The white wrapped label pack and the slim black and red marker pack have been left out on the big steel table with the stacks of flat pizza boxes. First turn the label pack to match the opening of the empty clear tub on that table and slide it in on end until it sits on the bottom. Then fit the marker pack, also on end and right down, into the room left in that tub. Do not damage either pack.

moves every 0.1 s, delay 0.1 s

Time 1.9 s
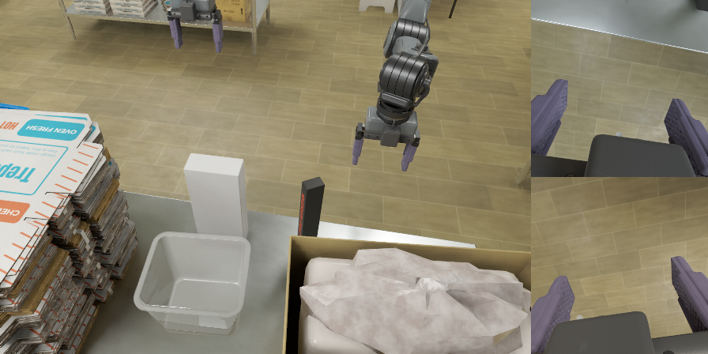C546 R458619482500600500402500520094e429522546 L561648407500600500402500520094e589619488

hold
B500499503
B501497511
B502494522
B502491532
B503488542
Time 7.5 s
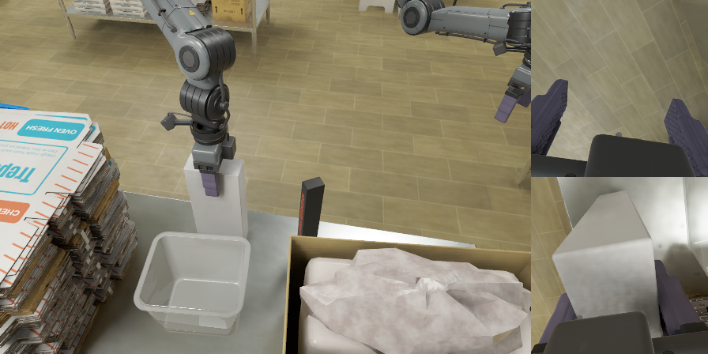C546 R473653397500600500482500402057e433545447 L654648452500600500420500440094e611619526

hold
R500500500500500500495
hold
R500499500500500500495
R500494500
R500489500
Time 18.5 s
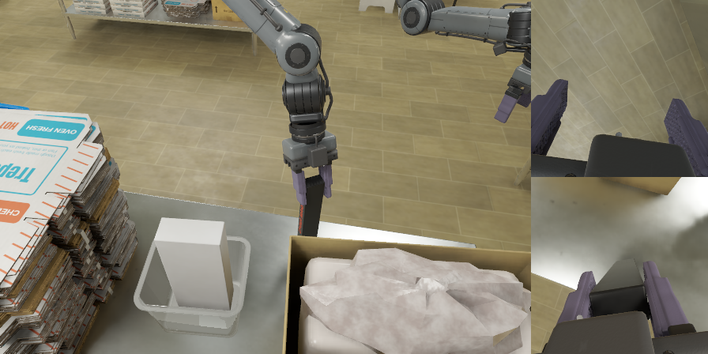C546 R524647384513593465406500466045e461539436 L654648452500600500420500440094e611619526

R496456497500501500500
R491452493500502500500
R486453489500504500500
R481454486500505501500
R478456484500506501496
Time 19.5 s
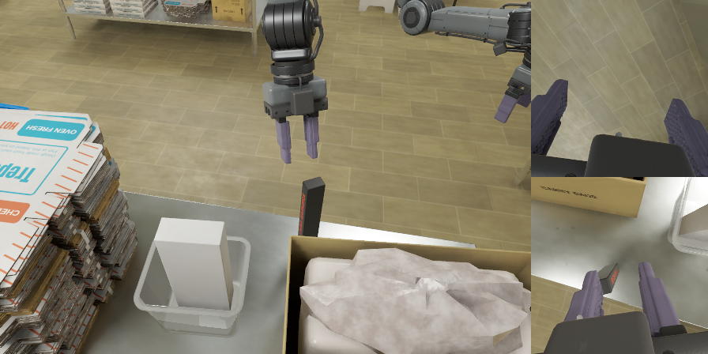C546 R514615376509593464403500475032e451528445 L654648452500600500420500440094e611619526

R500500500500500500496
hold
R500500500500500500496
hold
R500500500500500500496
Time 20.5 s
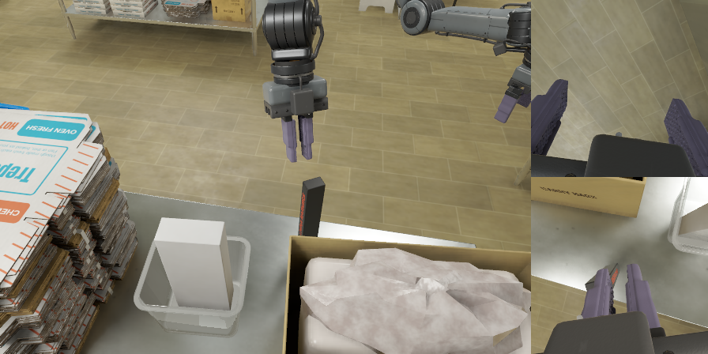C546 R514615376509593464403500475012e451528445 L654648452500600500420500440094e611619526

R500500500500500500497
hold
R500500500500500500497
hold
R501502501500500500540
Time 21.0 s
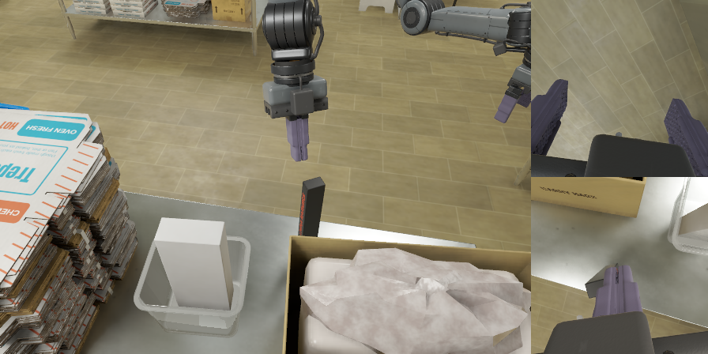C546 R514615376509593464403500475001e451528445 L654648452500600500420500440094e611619526

R504507503500499500540
R507514505500498500540
R511524509500497500540
R515531511500496500540
R516534512500496500540
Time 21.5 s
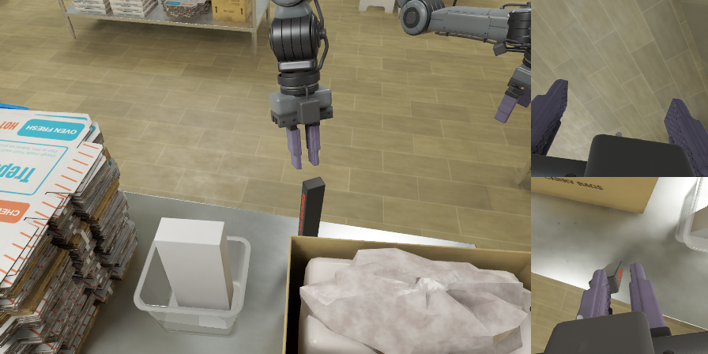C546 R519625380511593464404500471036e454530442 L654648452500600500420500440094e611619526

R515531511500496500500
R512523508
R508515506500498499500
hold
hold
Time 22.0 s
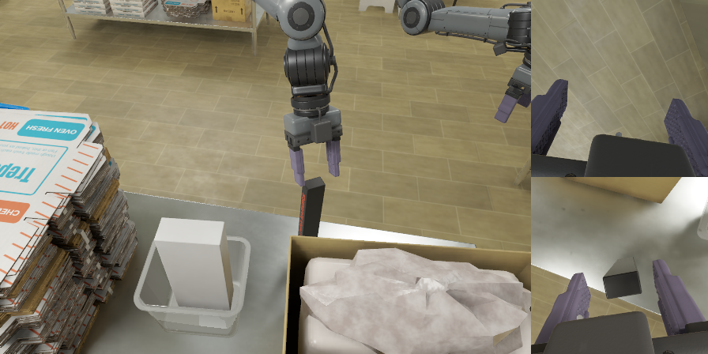C546 R524636384513593465406500466062e458534439 L654648452500600500420500440094e611619526

hold
R500500500
R500503500500500500494
R500510500
R500518500
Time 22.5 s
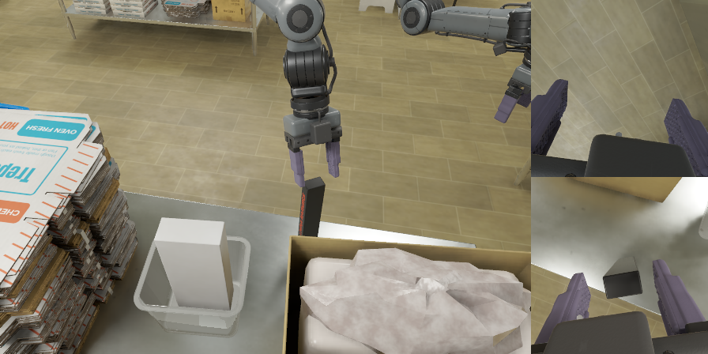C546 R524638384513593465406500466062e459535438 L654648452500600500420500440094e611619526

R500528500
R500533501
R500527500500500500494
R501517500
R501508500499500500494
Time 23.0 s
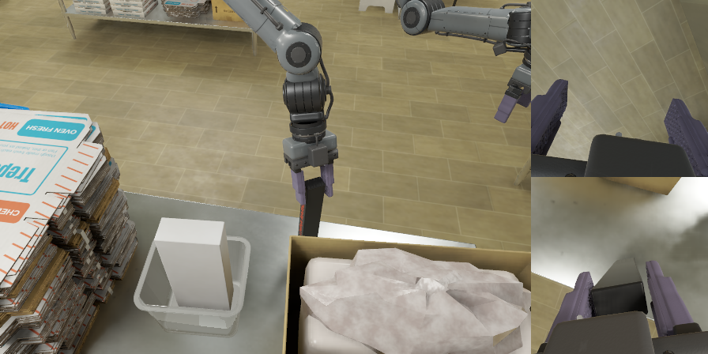C546 R524651384512593465406500467050e463541435 L654648452500600500420500440094e611619526

R500502500
R499500500500500500494
hold
R500500500
R500499500
R500493500
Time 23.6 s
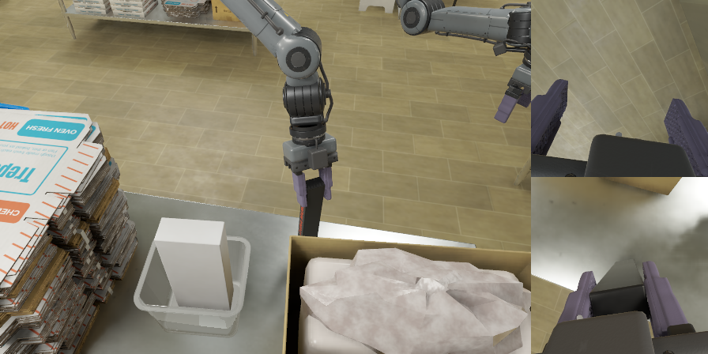C546 R524652384512593464406500467044e463541435 L654648452500600500420500440094e611619526

R500489500
hold
R500498501
hold
hold
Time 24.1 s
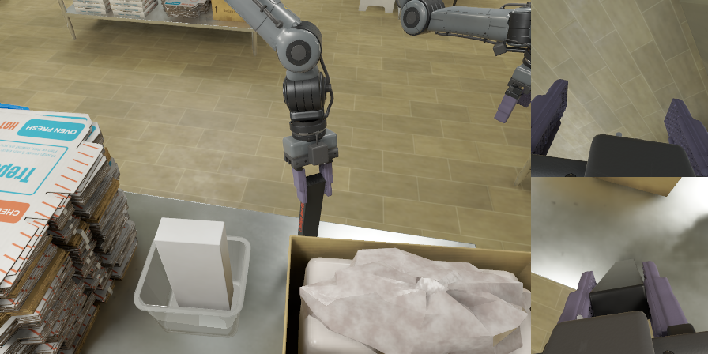C546 R524649384512593465406500466044e462540435 L654648452500600500420500440094e611619526

R500500499
R500500499500500500492
R500493500
R500484500
R499471499
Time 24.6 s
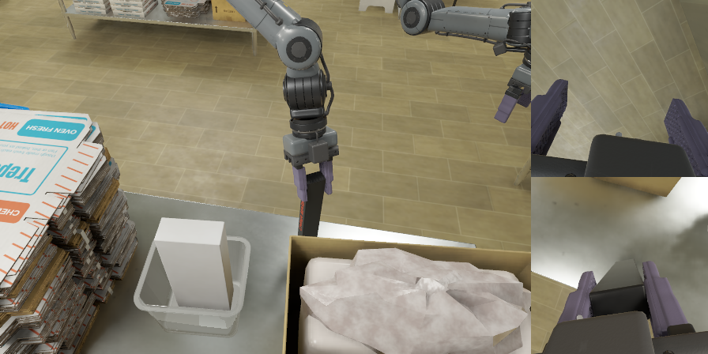C546 R524646384512593465406500466044e461538436 L654648452500600500420500440094e611619526

R498459498
R494453494500502500500
R488453490500504500500
R482455487500505500500
R479457485500505500500
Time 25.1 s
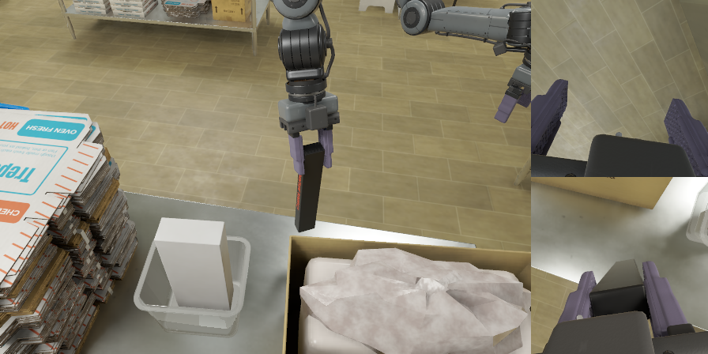C546 R519621380511593464404500471044e453530443 L654648452500600500420500440094e611619526

R477459482500506500500
R476460481500506500500
R474462480500507500500
R473464479500507501500
R478471482500506501500
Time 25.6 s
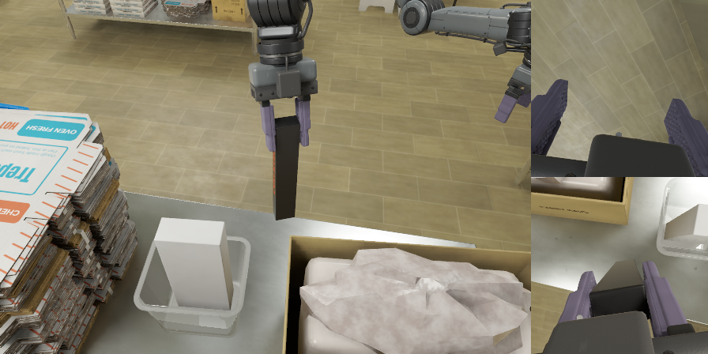C546 R505600370507593463402500483044e449524448 L654648452500600500420500440094e611619526

R484481487500504500500
R490490493
hold
hold
hold
hold
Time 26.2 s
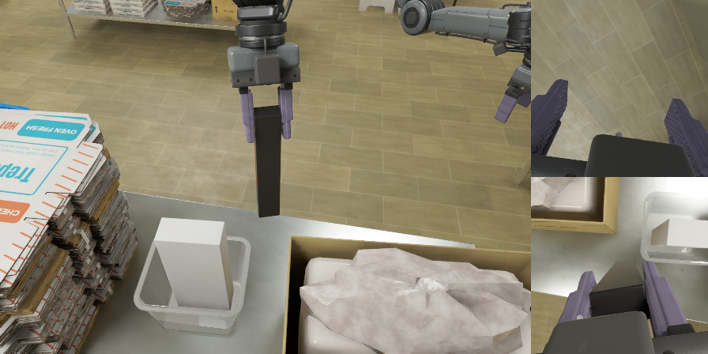C546 R500595366505593463401500486044e449523449 L654648452500600500420500440094e611619526

R500500489500501500500
R499500477500502500500
R496500463499504500500
R492502454499505500500
R484505452500506500500
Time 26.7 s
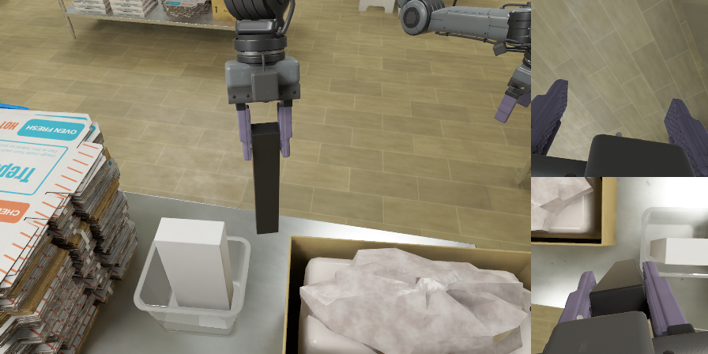C546 R498595351504593463400500491044e461524443 L654648452500600500420500440094e611619526

R475508455500507500500
R465513466499507501500
R456517478499507501500
R451519492499507500500
R451521501499506500500
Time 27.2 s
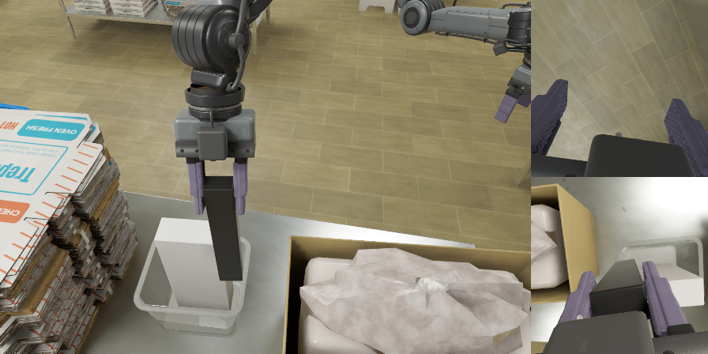C546 R478603336498593463400500505044e465533437 L654648452500600500420500440094e611619526

R459530506500505500500
R469539507
R482547504500502500500
R493551502
R499553501
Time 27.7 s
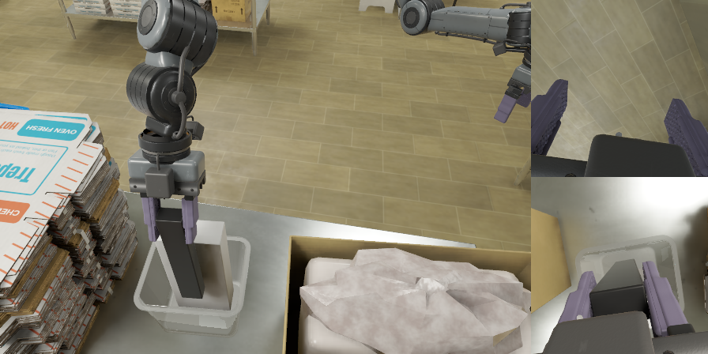C546 R464625339496593463401500510044e454543437 L654648452500600500420500440094e611619526

R499552500
R500547500
R500540500
R500529500
R500518500
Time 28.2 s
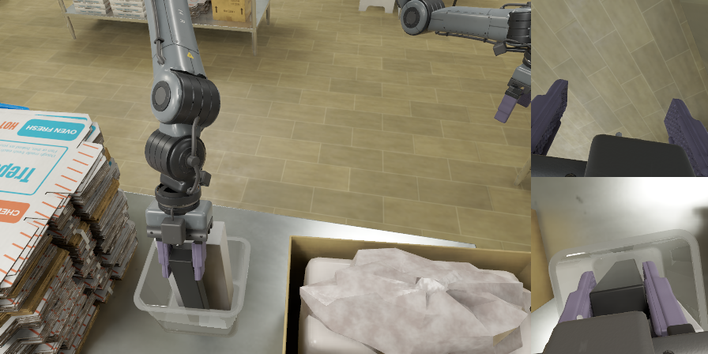C546 R464649339496593463401500510044e455554434 L654648452500600500420500440094e611619526

R500508500
R501502500
hold
hold
R500501500500500500524
hold
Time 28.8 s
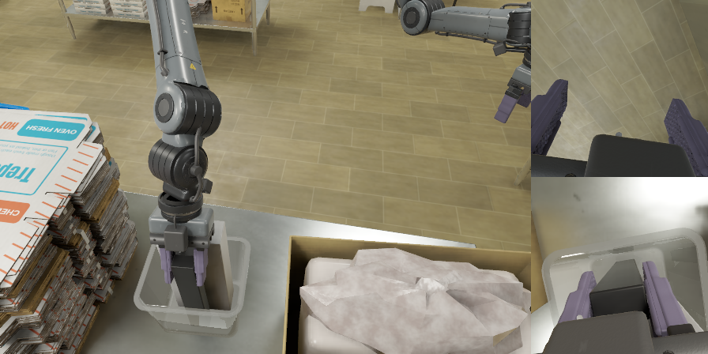C546 R464651339496593463401500510044e456555433 L654648451500600500420500440094e611619526

hold
hold
hold
hold
hold
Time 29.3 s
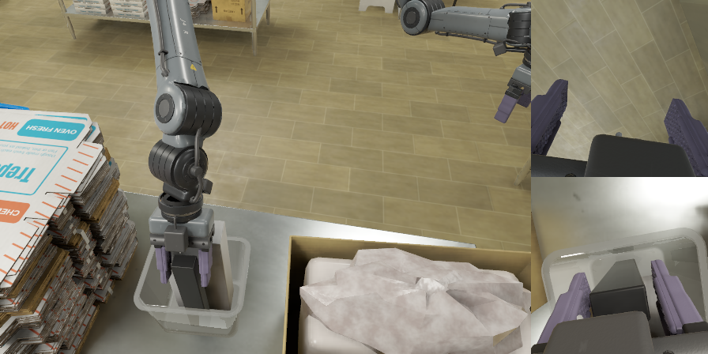C546 R464651339496593463401500510068e456555433 L654648452500600500420500440094e611619526

hold
R500499500
R500492500
R500483500
R500470500
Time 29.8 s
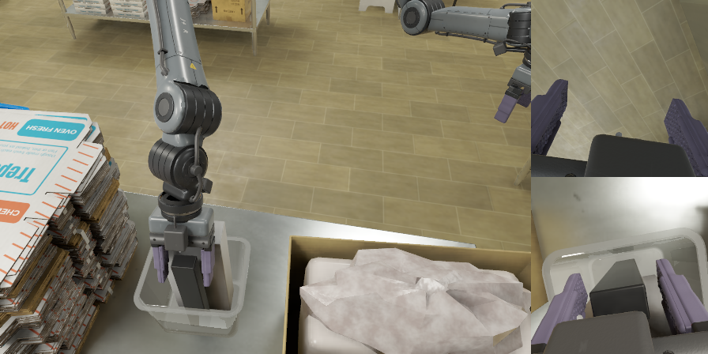C546 R464649339496593463401500510068e455553434 L654648452500600500420500440094e611619526

R500460501
R501455504
R502456509
R505463519
R508472528e478481517
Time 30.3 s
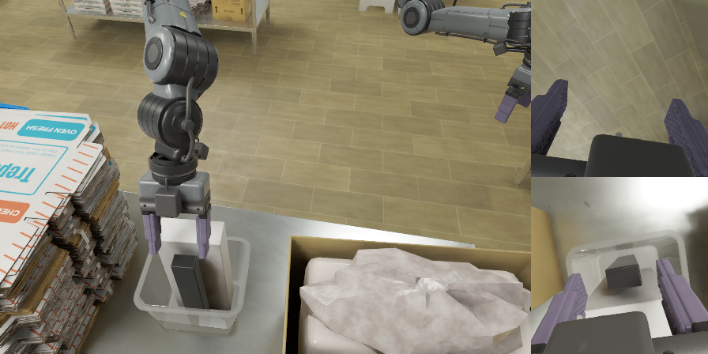C546 R465627342496593462401500510068e448542440 L654648451500600500420500440094e611619526

R507484527e480487515
R505491519
R503497510
hold
hold
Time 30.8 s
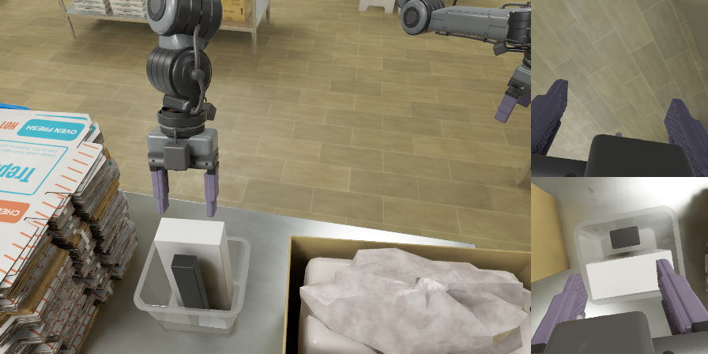C546 R468620352496593462400500510068e442538444 L654648452500600500420500440094e611619526

hold
hold
hold
hold
hold
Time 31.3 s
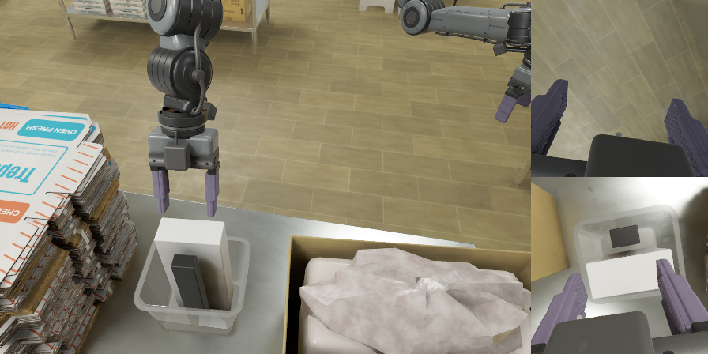C546 R468620352496593463401500510068e442538444 L654648452500600500420500440094e611619526

hold
hold
hold
hold
hold
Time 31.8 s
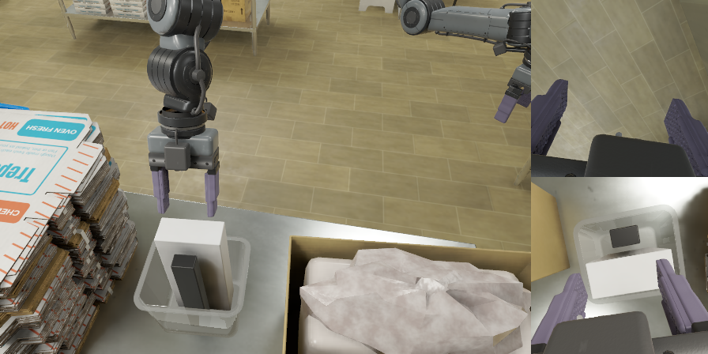C546 R468620352496593463401500510068e442538444 L654648452500600500420500440094e611619526

done
